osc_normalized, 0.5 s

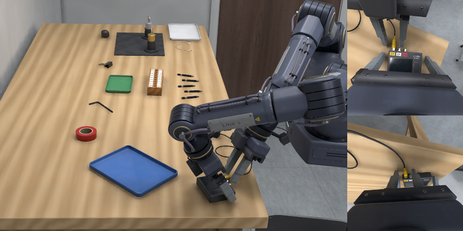R 346 394 20, 42 22 -88, -46 89 0, 34. L 371 446 20, -44 -23 -87, -46 89 0, 110. Camera 371 1606 796, 10 -89 -45, -99 -13 3

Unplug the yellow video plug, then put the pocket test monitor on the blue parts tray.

[-0.008, -0.005, 0.000, 0.000, 0.000, 0.000, 0.99, 0.000, 0.000, 0.000, 0.000, 0.000, 0.000, -0.42]
